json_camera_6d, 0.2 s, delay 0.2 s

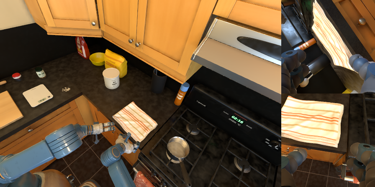R -66 295 840, 34 0 94, 81 50 -30, 69, tips 0 -47 116, 15 45 118, -16 45 118. L -215 235 920, 79 7 61, -59 39 71, 69, tips 0 47 116, 15 -45 117, -15 -45 117. Camera 1870, 8 -67 -74
{"right": {"position": [-0.066, 0.295, 0.840], "rotation": [0.474, -0.864, -0.170, 0.812, 0.504, -0.295], "gripper": 0.069, "thumb": [0.000, -0.047, 0.116], "index": [0.015, 0.045, 0.118], "middle": [-0.016, 0.045, 0.118]}, "left": {"position": [-0.215, 0.235, 0.920], "rotation": [0.191, 0.917, -0.350, -0.586, 0.392, 0.709], "gripper": 0.069, "thumb": [0.000, 0.047, 0.116], "index": [0.015, -0.045, 0.117], "middle": [-0.015, -0.045, 0.117]}}

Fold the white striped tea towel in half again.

{"done": true}
